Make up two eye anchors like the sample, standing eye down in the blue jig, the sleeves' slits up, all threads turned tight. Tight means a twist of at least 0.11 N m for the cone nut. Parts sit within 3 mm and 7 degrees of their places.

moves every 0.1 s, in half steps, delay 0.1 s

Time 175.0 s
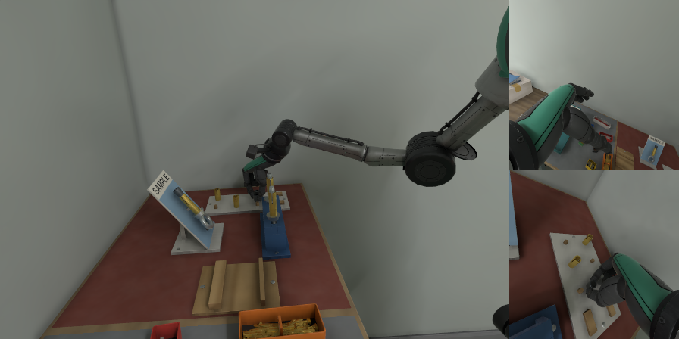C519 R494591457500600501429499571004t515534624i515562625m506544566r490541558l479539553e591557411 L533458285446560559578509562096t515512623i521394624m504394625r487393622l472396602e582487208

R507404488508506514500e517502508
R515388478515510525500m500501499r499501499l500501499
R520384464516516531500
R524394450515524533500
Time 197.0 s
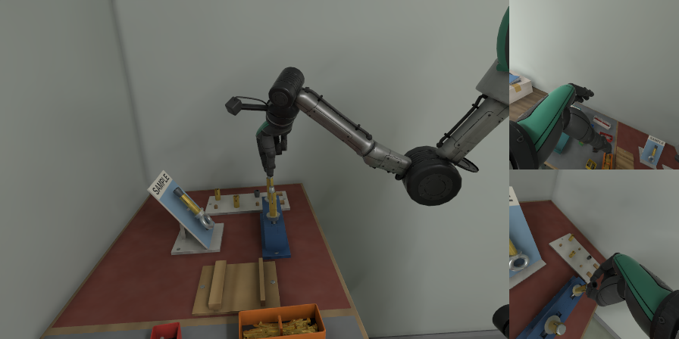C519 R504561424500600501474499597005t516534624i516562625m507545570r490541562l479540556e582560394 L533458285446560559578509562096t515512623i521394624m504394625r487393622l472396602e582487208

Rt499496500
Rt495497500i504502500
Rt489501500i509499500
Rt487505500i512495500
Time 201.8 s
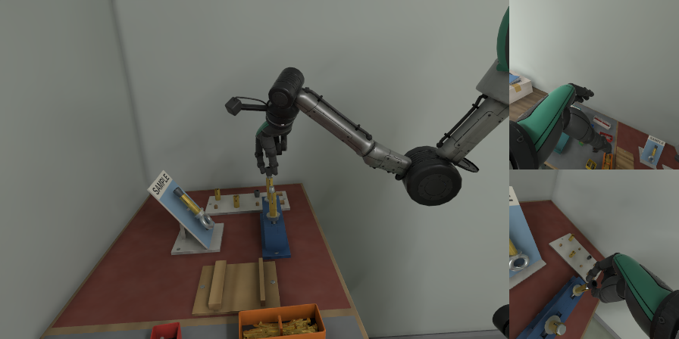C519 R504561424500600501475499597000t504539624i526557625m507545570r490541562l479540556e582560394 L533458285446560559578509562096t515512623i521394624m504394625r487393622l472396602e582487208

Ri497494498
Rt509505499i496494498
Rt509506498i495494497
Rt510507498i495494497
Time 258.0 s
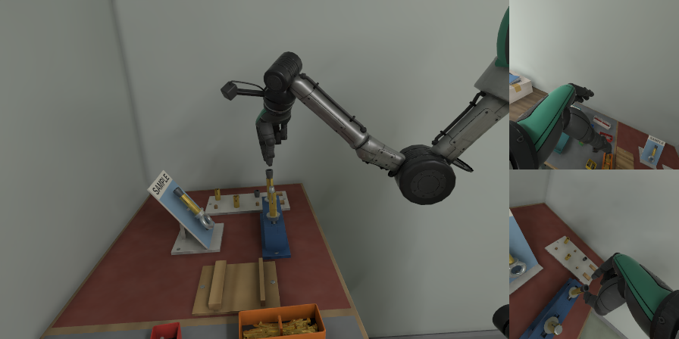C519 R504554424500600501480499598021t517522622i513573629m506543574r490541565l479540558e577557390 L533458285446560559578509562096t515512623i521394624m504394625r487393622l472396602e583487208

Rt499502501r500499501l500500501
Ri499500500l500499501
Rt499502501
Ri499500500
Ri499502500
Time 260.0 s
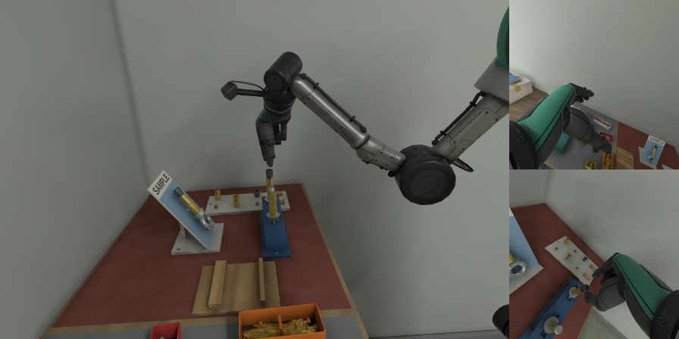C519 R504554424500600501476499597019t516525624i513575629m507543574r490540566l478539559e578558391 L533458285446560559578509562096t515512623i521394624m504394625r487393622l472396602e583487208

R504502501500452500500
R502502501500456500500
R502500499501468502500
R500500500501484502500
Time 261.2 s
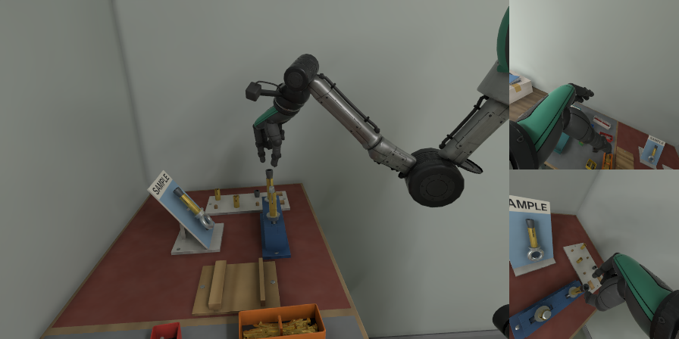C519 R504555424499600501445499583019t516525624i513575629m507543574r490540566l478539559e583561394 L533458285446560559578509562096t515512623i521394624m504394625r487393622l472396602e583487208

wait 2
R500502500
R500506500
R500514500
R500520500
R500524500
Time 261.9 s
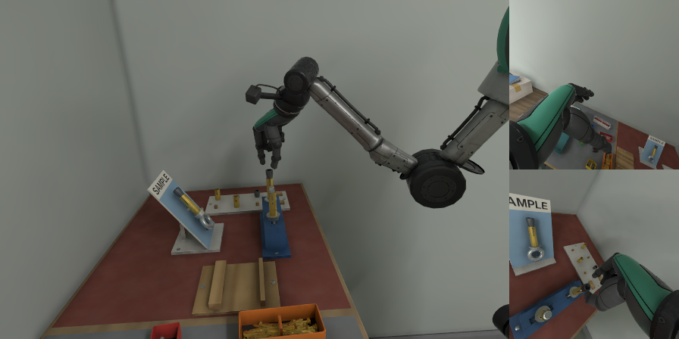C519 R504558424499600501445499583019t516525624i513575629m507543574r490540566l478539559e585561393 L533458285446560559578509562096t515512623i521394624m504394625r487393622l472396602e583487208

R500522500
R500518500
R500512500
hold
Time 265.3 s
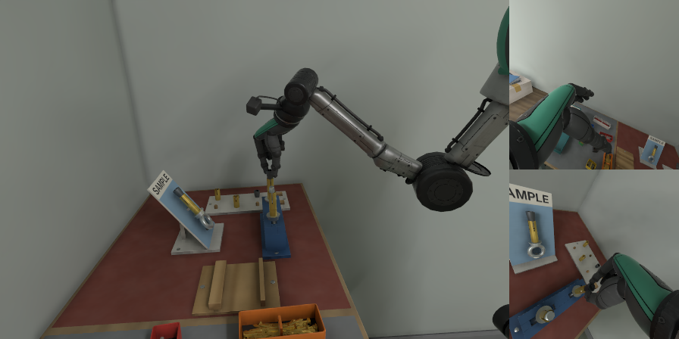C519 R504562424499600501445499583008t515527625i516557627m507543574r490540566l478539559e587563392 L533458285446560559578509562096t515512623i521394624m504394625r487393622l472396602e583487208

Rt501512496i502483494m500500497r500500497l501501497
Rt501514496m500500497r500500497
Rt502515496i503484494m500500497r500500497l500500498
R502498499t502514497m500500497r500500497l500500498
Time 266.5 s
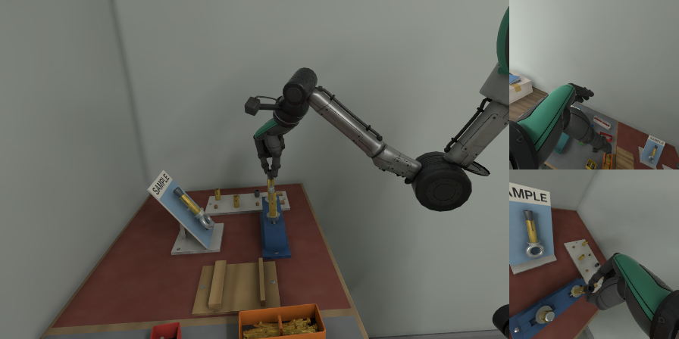C519 R504562424500600501448499585007t515526624i517554626m507544564r490541557l478541552e586562392 L533458285446560559578509562096t515512623i521394624m504394625r487393622l472396602e583487208

R500498500500506500500
R502498499500508500500t502515496m500501499r500502499
R502500499500508500500
R499500498500506500500
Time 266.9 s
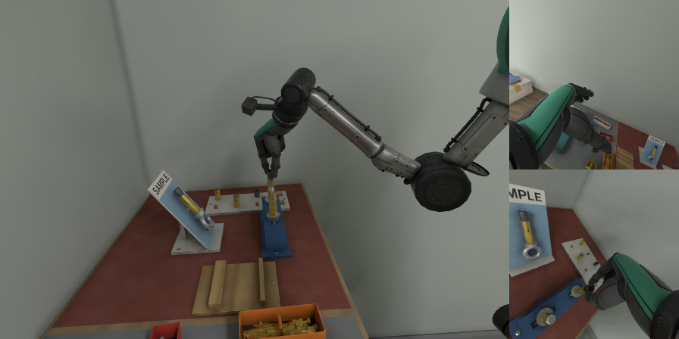C519 R504562424500600501452499588008t515527624i517554626m507545563r490543556l478542551e585562391 L533458285446560559578509562096t515512623i521394624m504394625r487393622l472396602e583487208

R500498500500506500500
R500498500500506500500
hold
R500500500500500500500t504515496i502485495
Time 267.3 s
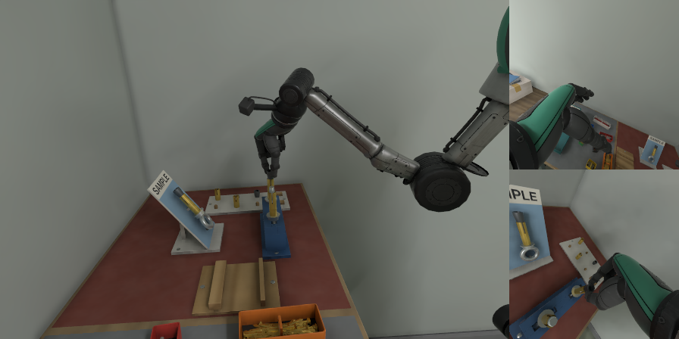C519 R504562424500600501455499589008t514527624i517554626m507545562r490543556l478542550e585562391 L533458285446560559578509562096t515512623i521394624m504394625r487393622l472396602e583487208

hold
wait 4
Rt504528491i504475489m500499502r500499501l500499501
Rt506541481i508461477
Rt508547475i510456470m500500501
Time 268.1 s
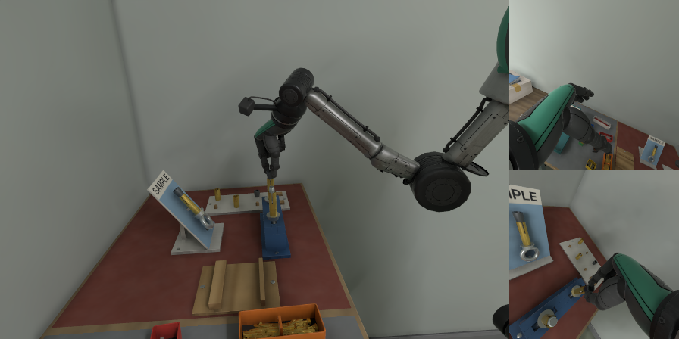C519 R504562424500600501455499589007t515527624i517553626m507545563r490543556l478541551e585562391 L533458285446560559578509562096t515512623i521394624m504394625r487393622l472396602e583487208

Rt508548474
R502498499m500501499r500501499
R502498499500502500500t508544476i511453468l500501500
R502498499500506500500t508542477i512450466m500500499
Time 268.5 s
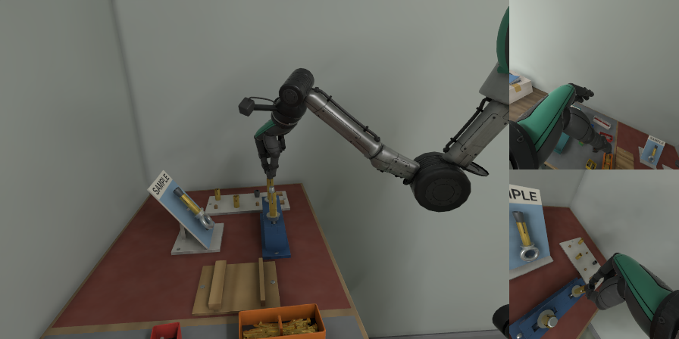C519 R504562424500600501455499589004t515532623i516557627m507545564r490543556l478541551e585562391 L533458285446560559578509562096t515512623i521394624m504394625r487393622l472396602e583487208

R500498500500508500500
R499498498500508500500
R501498498498506501500
R501498498498506499500
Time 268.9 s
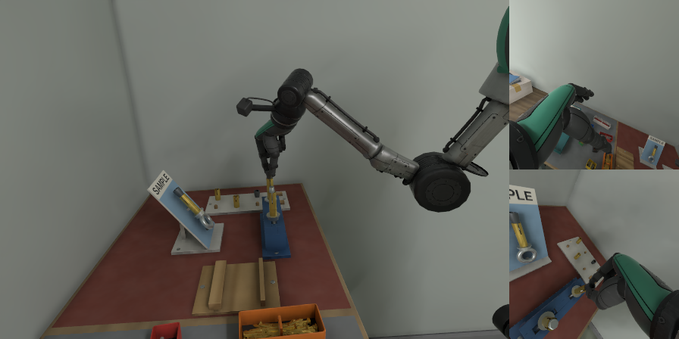C519 R504562424499600502459498591004t515532623i516557627m507545563r490543556l478542551e584562390 L533458285446560559578509562096t515512623i521394624m504394625r487393622l472396602e583487208

R502498499499506498500
R500498500500508500500
R500498500500508500500
R499498498498508501500
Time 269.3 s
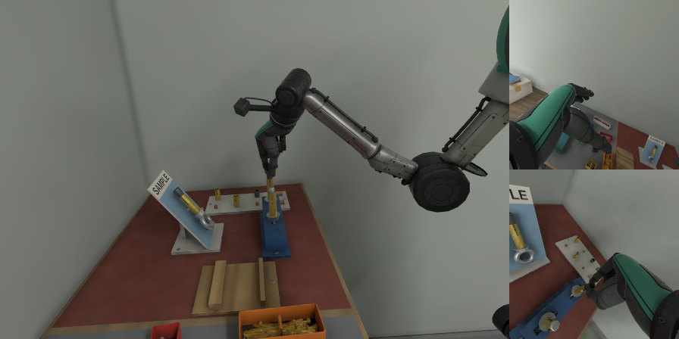C519 R504562424499600501464499593004t515532623i516557627m507545563r490543556l478542551e583561390 L533458285446560559578509562096t515512623i521394624m504394625r487393622l472396602e583487208

R501498498500506500500
R502498499500506500500
R502498499499508498500
R500498500498508499500
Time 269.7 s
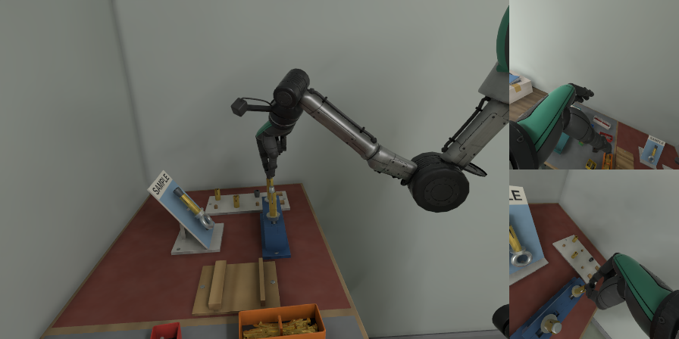C519 R504562424499600502468498595004t515532623i516557627m507545563r490543556l478542551e583561389 L533458285446560559578509562096t515512623i521394624m504394625r487393622l472396602e583487208

R499498498498508501500
R500498500500506500500
R502498499500506500500
R502498499500508500500
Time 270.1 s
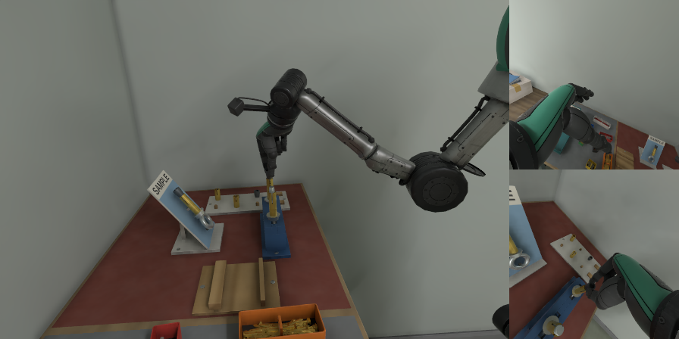C519 R504562424500600501472499596004t515532623i516557627m507545563r490543556l478542551e582561389 L533458285446560559578509562096t515512623i521394624m504394625r487393622l472396602e583487208

R501498498498508501500
R499498498499508498500
R500498500499508498500
R502498499500506500500
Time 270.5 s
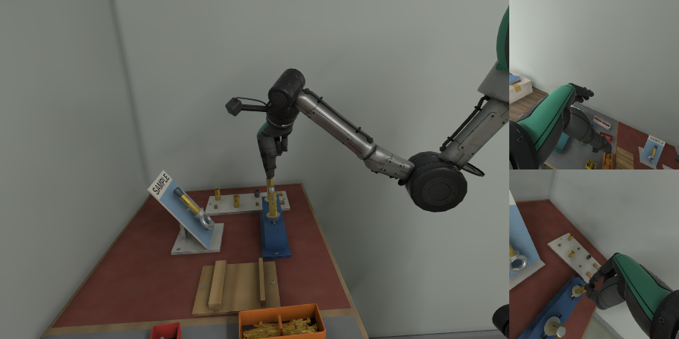C519 R504562424500600501478499597004t514532623i516557627m507545563r490543556l478542551e580560388 L533458286446560559578509562096t515512623i521394624m504394625r487393622l472396602e583487208

R502498499498506501500
R502498499498508501500t509540478
R500498500500508500500
R499498498500508500500
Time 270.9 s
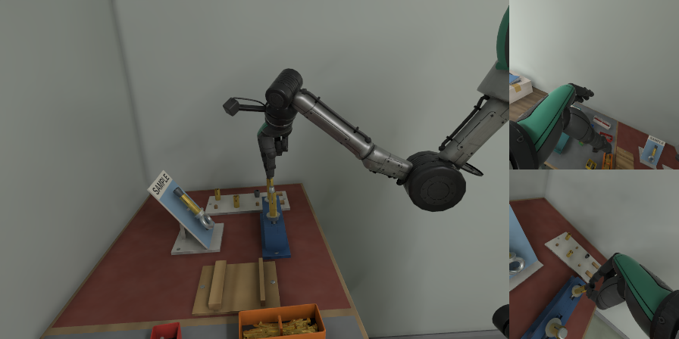C519 R504562425500600501482499598004t515532623i516557627m507545563r490543556l478542551e580560388 L533458285446560559578509562096t515512623i521394624m504394625r487393622l472396602e583487208

hold
R501498498498508501500
R502498499500508500500
R502498499499508498500
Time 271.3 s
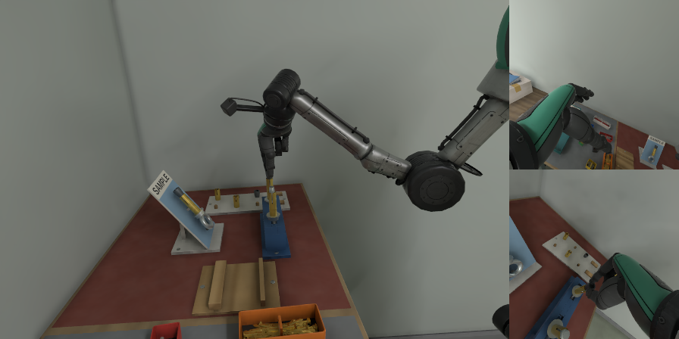C519 R504562424499600501487499599004t515532623i516557627m507545563r490543556l478542551e579559387 L533458286446560559578509562096t515512623i521394624m504394625r487393622l472396602e583487208

R500498500498506499500
R499498498498508501500
R499498498500508500500
R501498498500508500500
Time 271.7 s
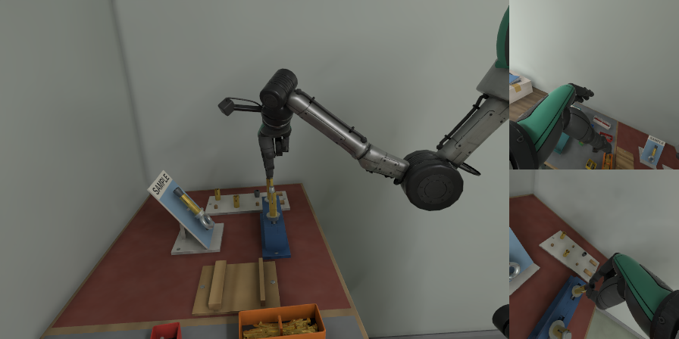C519 R504562424500600501492499600004t514532623i516557627m507545563r490543556l478542551e578559386 L533458286446560559578509562096t515512623i521394624m504394625r487393622l472396602e583487208

R502498499500508500500
R502498499498508501500
R500498500498506501500
R500498500500506500500
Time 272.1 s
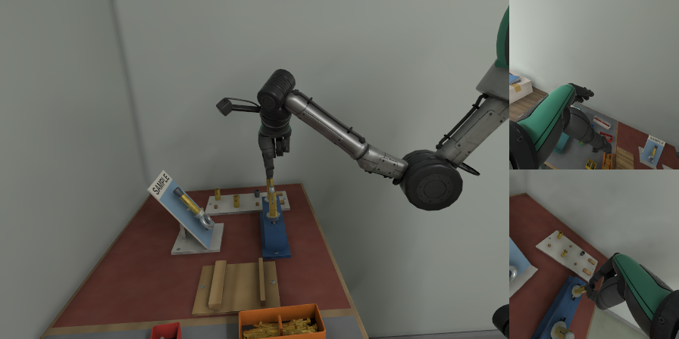C519 R504562424499600501497499600004t514532623i516557627m507545563r490543556l478542551e577558386 L533458285446560559578509562096t515512623i521394624m504394625r487393622l472396602e583487208

R502498499499506498500
R501498498
R499498498498504501500
hold
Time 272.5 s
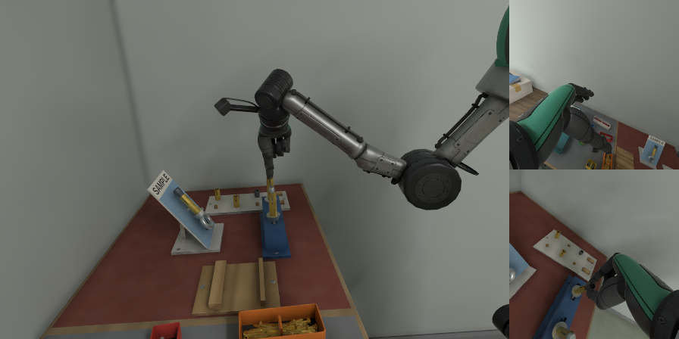C519 R504562424500600501500499600004t514532623i516557627m507545563r490543556l478542551e576558386 L533458285446560559578509562096t515512623i521394624m504394625r487393622l472396602e583487208

hold
R502498499500504500500
R502498499500506500500
R500498500500506500500
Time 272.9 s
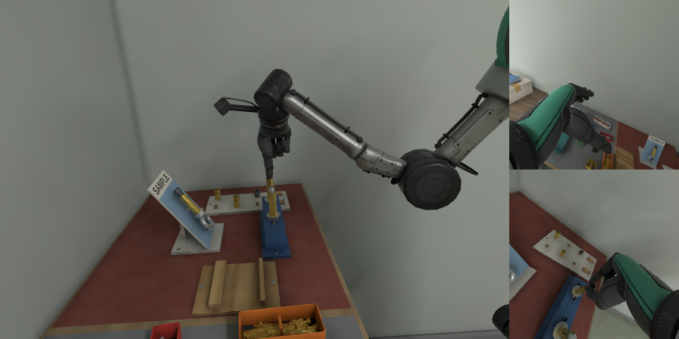C519 R504562424500600501502499600004t513532623i516557627m507545563r490543556l478542551e576558385 L533458286446560559578509562096t515512623i521394624m504394625r487393622l472396602e583487208

hold
R501498498498504499500
R501498498t512540478i513449465
R502498499498504501500
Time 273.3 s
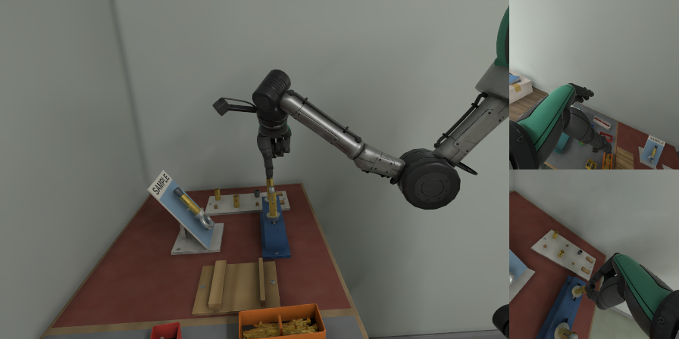C519 R504562424500600501504499600004t513532623i516557627m507545563r490543556l478542551e575557385 L533458285446560559578509562096t515512623i521394624m504394625r487393622l472396602e583487208

R502498499500504500500
R501498498500504500500
R499498498500504500500
R500498500498506501500
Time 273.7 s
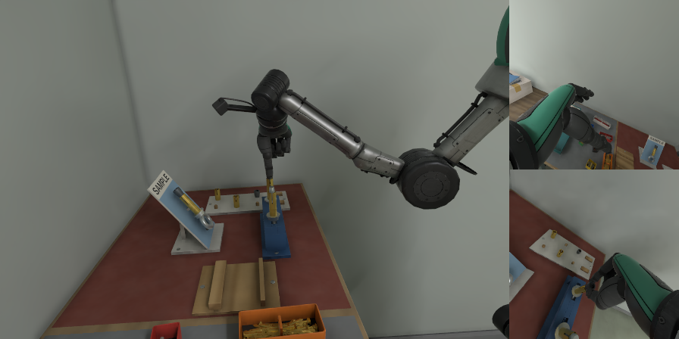C519 R504562424500600501506499600004t515532623i516557627m507545563r490543556l478542551e575557385 L533458285446560559578509562096t515512623i521394624m504394625r487393622l472396602e583487208

R500498500498506501500e493496489
hold
R501498498500504500500
hold
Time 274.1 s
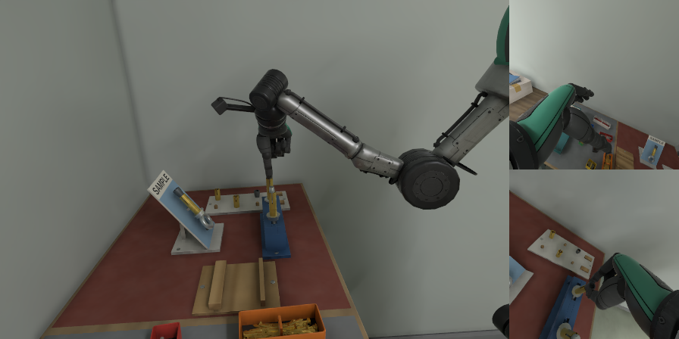C519 R504562424499600501509499600004t515532623i516557627m507545563r490543556l478542551e574557384 L533458285446560559578509562096t515512623i521394624m504394625r487393622l472396602e583487208

hold
R500498500499504498500
R500498500499506498500e491496490
R500498500498506501500e492496486
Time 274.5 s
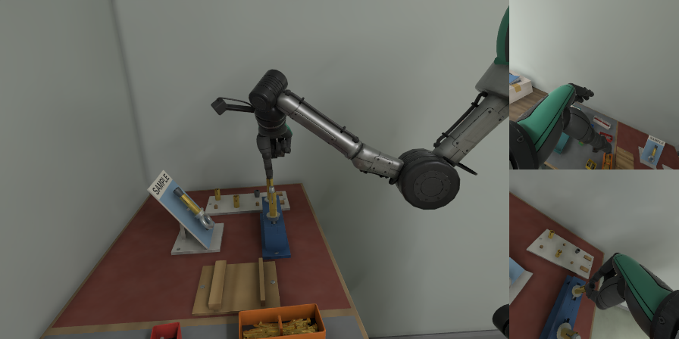C519 R504562424500600501511499599004t515532623i516557627m507545563r490543556l478542551e574556383 L533458286446560559578509562096t515512623i521394624m504394625r487393622l472396602e583487208

R499498498498506501500
hold
R502498499500504500500
hold
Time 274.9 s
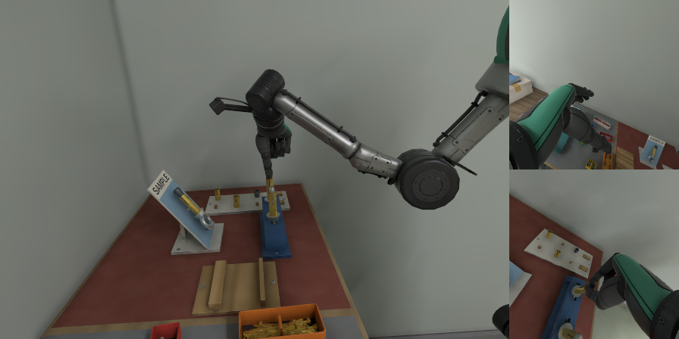C519 R504562424500600501514499599004t514532623i516557627m507545563r490543556l478542551e573556382 L533458285446560559578509562096t515512623i521394624m504394625r487393622l472396602e582487208

R501498498500504500500
hold
R499498498498506501500e493496489
R500498500498506501500e493494487
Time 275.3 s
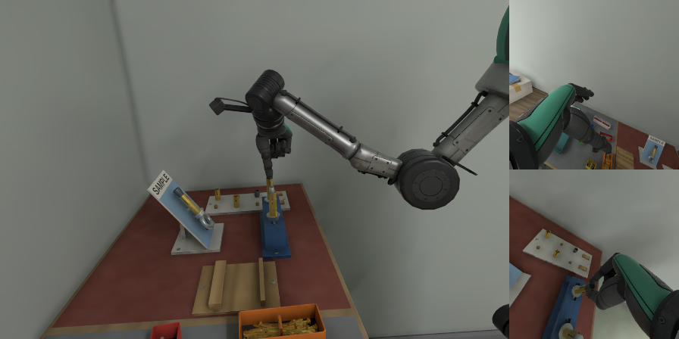C519 R504562424500600502516498599004t514532623i516557627m507545563r490543556l478542551e572556381 L533458285446560559578509562096t515512623i521394624m504394625r487393622l472396602e582487208

hold
hold
R501498498500502500500
hold
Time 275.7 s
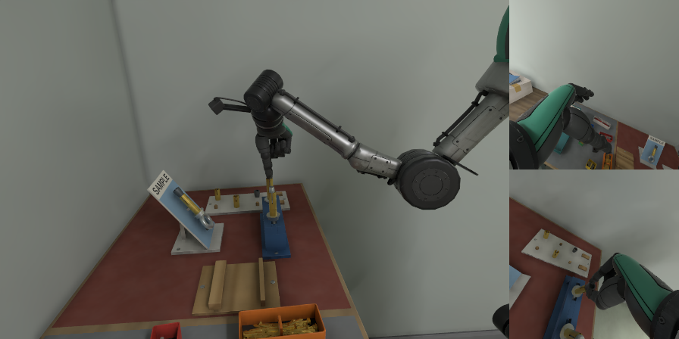C519 R504562424500600501518499598004t514532623i516557627m507545563r490543556l478542551e572555380 L533458285446560559578509562096t515512623i521394624m504394625r487393622l472396602e583487208

hold
R500498500
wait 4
R501498498498494501500
R501498498500486500500
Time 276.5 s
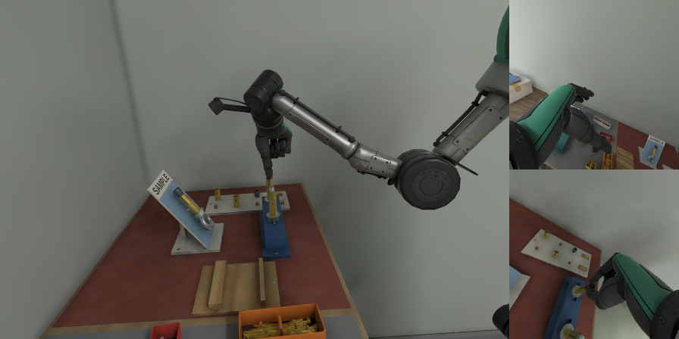C519 R504562424500600501517499599004t514532623i516557627m507545563r490543556l478542551e572556380 L533458285446560559578509562096t515512623i521394624m504394625r487393622l472396602e583487208

R500498500500482500500
R500498500500482500500
R502498499498488501500
hold
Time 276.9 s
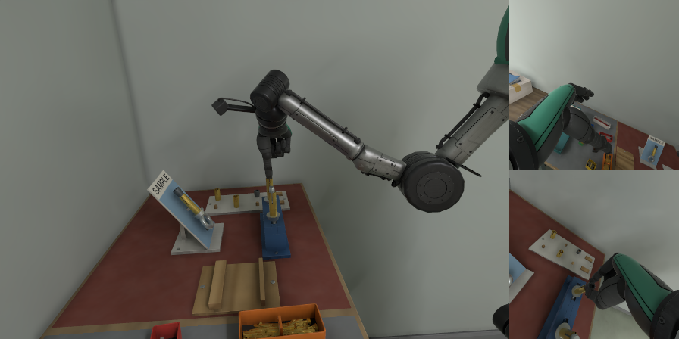C519 R504562424500600501505499600004t517531623i516557627m507545563r490543556l478542551e575557381 L533458285446560559578509562096t515512623i521394624m504394625r487393622l472396602e583487208

hold
hold
R499498498t504522492i505471487
Rt500501500i500499500
Rt500499500i500501500
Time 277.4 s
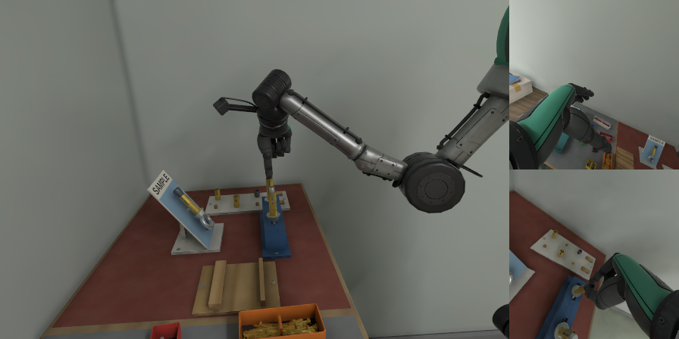C519 R504562424499600501504499600006t517530624i516556627m507545563r490543556l478542551e575557381 L533458285446560559578509562096t515512623i521394624m504394625r487393622l472396602e583487208

Ri499502500
Rt501499499i500502499
Rt501499499i499504499
Rt500494500i498514498m500499504r500498503l501498502
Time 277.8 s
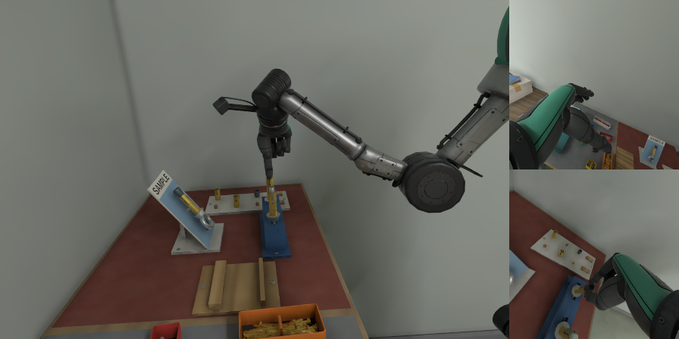C519 R504561424499600501505499600009t516527624i516557627m507545563r490543556l478542551e575557381 L533458285446560559578509562096t515512623i521394624m504394625r487393622l472396602e583487208

Rt500492500i499516496m500500505r500499503l500499503
Rt499496501i500509499m500499504r500498506l501498505
Rt499501501i500501501m500498505r500500504
Rt499504500i500497501m500500506r500500502
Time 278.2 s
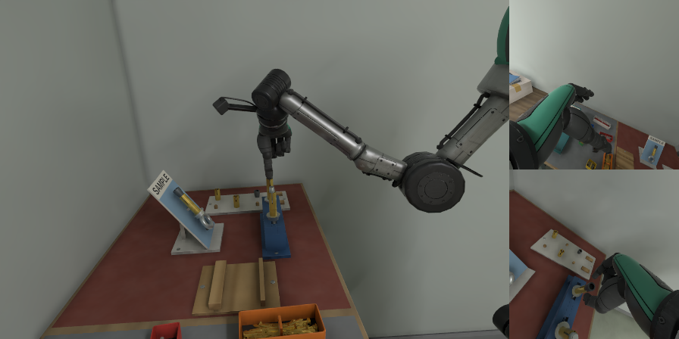C519 R504562424500600501505499600022t516521624i515572625m507544568r490541561l478540555e575557381 L533458285446560559578509562096t515512623i521394624m504394625r487393622l472396602e583487208

Rt499504500i500497500m500500505r500500502l500500502
hold
Rm499500502r500500502l500500502
Rr500500502
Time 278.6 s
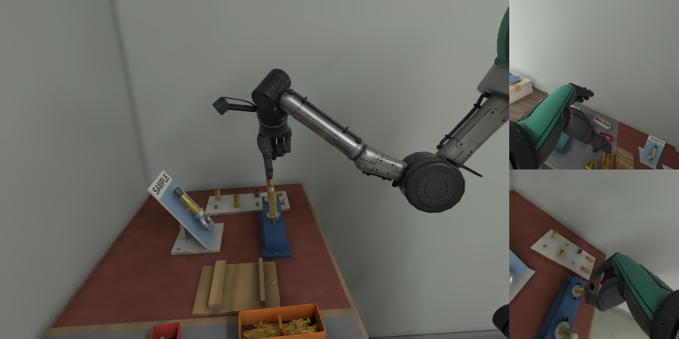C519 R504562424499600501505499600016t515525624i515569625m506543574r490541564l478539559e575557381 L533458285446560559578509562096t515512623i521394624m504394625r487393622l472396602e583487208

hold
Rr500499501l501500501
Rr500499501
hold
R500492500
R501480502
R500466508503498505500
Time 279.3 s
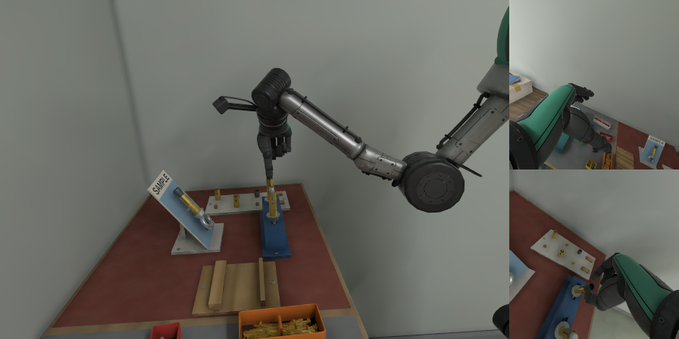C519 R504560424499600501505499600016t515525624i515569625m506543574r490540566l479539560e574557381 L533458285446560559578509562096t515512623i521394624m504394625r487393622l472396602e583487208

R499456519507496513500
R496462538514492523500
R491478562522488536500
R490504579524484535500e562534546
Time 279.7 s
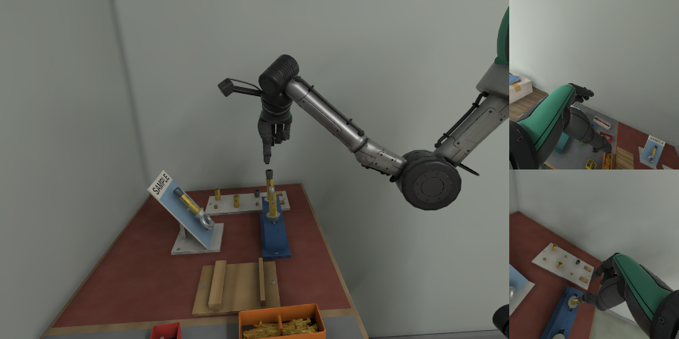C519 R502553432484598510500490600016t515525624i515569625m506543574r490540566l479539560e577558384 L533458285446560559578509562096t515512623i521394624m504394625r487393622l472396602e583487208

R486526590523482525500e565528566
R482546596515480511500e550514564
R479560594505480497500e524498552
R479570586495482483500e498484546
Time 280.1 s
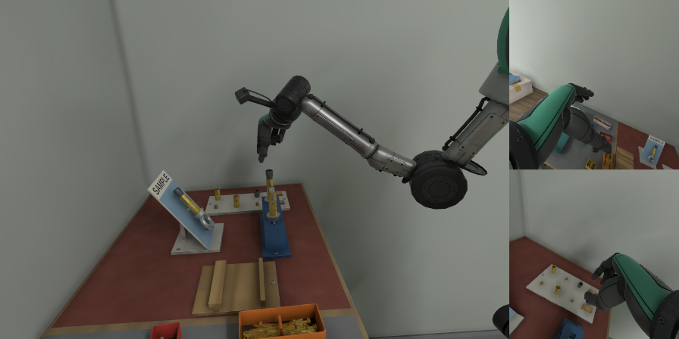C519 R498561451474595517488480597016t515525624i515569625m506543574r490540566l479539560e586561396 L534457286446560559578509562096t515512623i521394624m504394625r487393622l472396602e582487208

R479578578486484471500
R480580567481488466500
R483578554481490468500
R490564534486494477500
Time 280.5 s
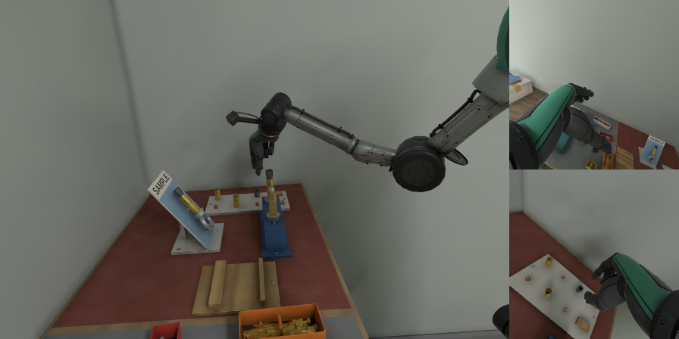C519 R495577464494600504476495597016t515525624i515569625m506543574r490540566l479539560e579554404 L533458285446560559578509562096t515512623i521394624m504394625r487393622l472396602e582487208

R496544516493496487500
R499524504
hold
R500504500
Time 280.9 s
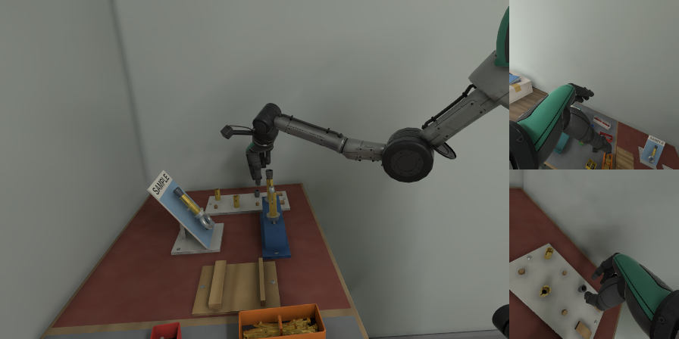C519 R495583466500600501474499597016t515525624i515569625m506543574r490540566l479539560e577552405 L533458285446560559578509562096t515512623i521394624m504394625r487393622l472396602e582487208

hold
hold
hold
R502504499
R502512499
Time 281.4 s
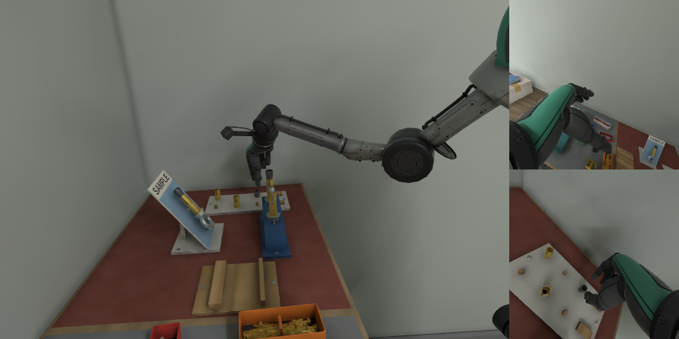C519 R494583466500600501474499597016t515525624i515569625m506543574r490540566l479539560e577552405 L533458285446560559578509562096t515512623i521394624m504394625r487393622l472396602e582487208

R500524500
R499534502
R501538502
R500536500
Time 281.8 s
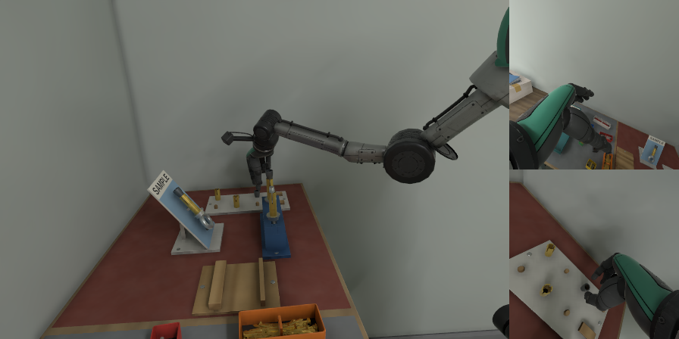C519 R494589466500600501474499597016t515525624i515569625m506543574r490540566l479539560e578553405 L533458285446560559578509562096t515512623i521394624m504394625r487393622l472396602e582487208

R500524500
R500512500
R500504500
hold
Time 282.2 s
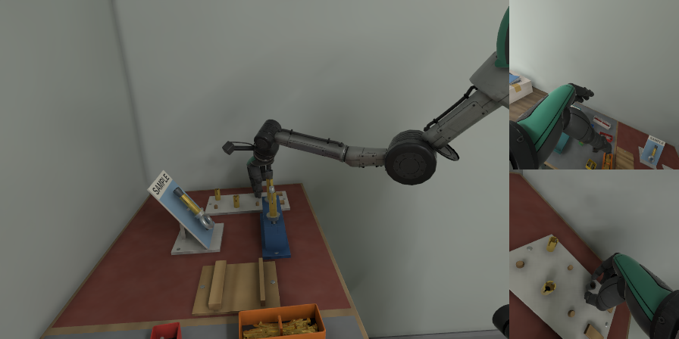C519 R494593466500600501474499597016t515525624i515569625m506543574r490540566l479539560e578553405 L533458285446560559578509562096t515512623i521394624m504394625r487393622l472396602e582487208

hold
hold
Rt500505500i500495500
hold
Ri500495500
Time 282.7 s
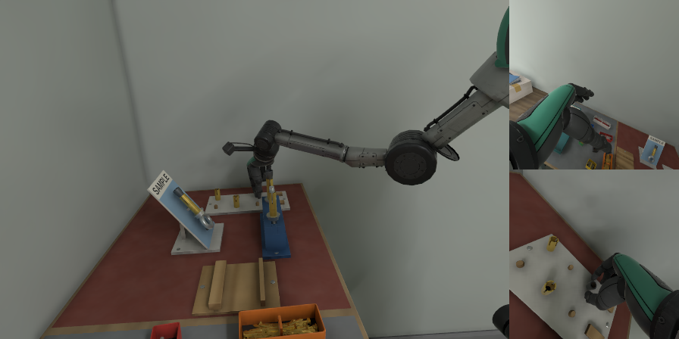C519 R494593466500600501474499597011t515529624i515565625m506543574r490540566l479539560e578553405 L533458285446560559578509562096t515512623i521394624m504394625r487393622l472396602e582487208

Rt500504500i500495500
Rt500504500i500495500
Rt500504500i500495500
Rt500501499i500497499
